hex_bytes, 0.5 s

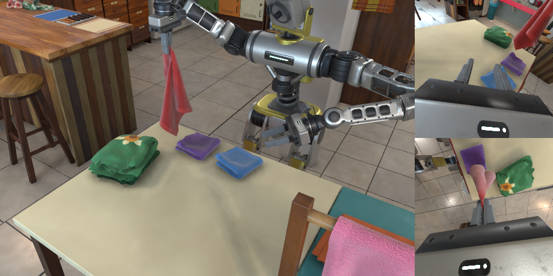R -133 425 1154, 0 100 1, -55 1 -83, 3. L 194 635 932, -94 35 -4, -5 0 100, 46. Base. Camera 1659, 0 56 83, 100 -1 0

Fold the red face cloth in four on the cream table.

B779FA8217F080978BFAB80080080080080080095E800800800
